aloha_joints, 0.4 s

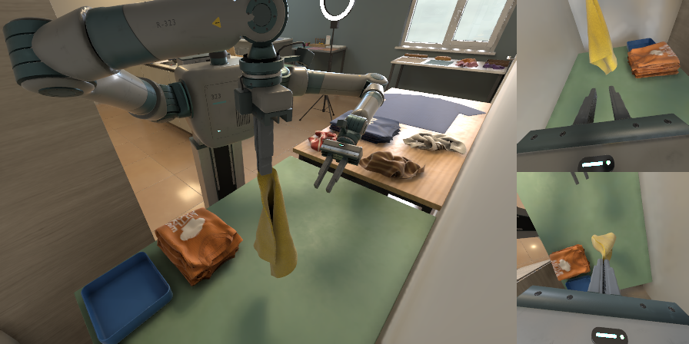R joints 122 29 -99 92 118 -96 -19, 592 -140 433, 0 0 -100, 99 -16 0, 3. L joints 75 68 -91 132 82 -22 -10, 513 127 215, 33 -81 -48, -93 -35 -5, 30. Torso joints 686. Base. Camera 936 -346 699, -72 40 -57, 51 86 -4
[1.312, 1.184, -1.586, 2.307, 1.428, -0.385, -0.172, 0.24, 2.128, 0.511, -1.731, 1.599, 2.058, -1.676, -0.336, 0.02, 0.686, 0.000, 0.000, 0.000]

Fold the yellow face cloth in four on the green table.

[1.257, 1.131, -1.542, 2.320, 1.140, -0.369, 0.097, 0.23, 2.147, 0.507, -1.756, 1.599, 2.074, -1.663, -0.163, 0.00, 0.685, 0.000, 0.000, 0.000]
